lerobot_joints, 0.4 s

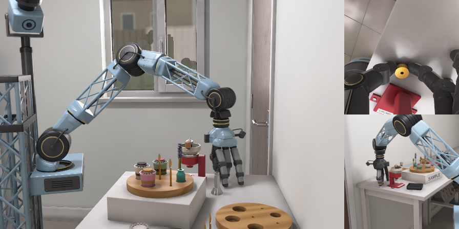R joints 1 41 -48 87 33 67 30, 683 -380 24, 1 1 -100, 8 -100 -1, 19, tips 0 -21 176, 30 95 177, 0 21 178, -30 94 176. Torso joints 303. Camera 222 -1555 417, 23 96 -14, 97 -23 -1
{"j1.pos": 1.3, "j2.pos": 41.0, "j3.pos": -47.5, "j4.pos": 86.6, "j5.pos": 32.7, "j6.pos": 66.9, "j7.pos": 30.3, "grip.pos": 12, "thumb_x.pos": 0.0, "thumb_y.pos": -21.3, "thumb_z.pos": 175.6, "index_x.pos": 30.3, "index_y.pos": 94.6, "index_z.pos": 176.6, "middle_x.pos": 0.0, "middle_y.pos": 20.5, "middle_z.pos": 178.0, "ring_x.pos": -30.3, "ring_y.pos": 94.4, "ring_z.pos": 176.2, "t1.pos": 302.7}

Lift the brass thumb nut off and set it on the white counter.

{"j1.pos": 1.1, "j2.pos": 41.1, "j3.pos": -47.9, "j4.pos": 86.5, "j5.pos": 32.9, "j6.pos": 67.1, "j7.pos": 31.7, "grip.pos": 14, "thumb_x.pos": 0.0, "thumb_y.pos": -22.3, "thumb_z.pos": 175.7, "index_x.pos": 30.3, "index_y.pos": 94.5, "index_z.pos": 176.7, "middle_x.pos": 0.0, "middle_y.pos": 21.5, "middle_z.pos": 178.0, "ring_x.pos": -30.3, "ring_y.pos": 93.8, "ring_z.pos": 176.1, "t1.pos": 302.7}
